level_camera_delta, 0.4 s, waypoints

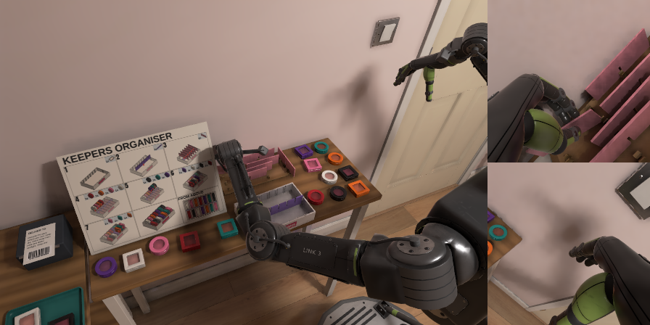R 540 544 910, 0 100 0, -54 0 84, 96, tips 15 -12 123, 21 106 124, 4 106 125, -13 107 122, -28 104 102. L -43 793 826, -2 99 15, 10 15 -98, 8, tips 15 -36 124, 23 -58 125, 6 -59 125, -10 -40 66, -22 -39 60. Base. Camera 1621, 0 69 73, 100 1 0

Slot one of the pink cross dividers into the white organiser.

R500500500500500500500 L500502500500500500495t500496500i500504500m500505500r500500500l500500500 B500500500
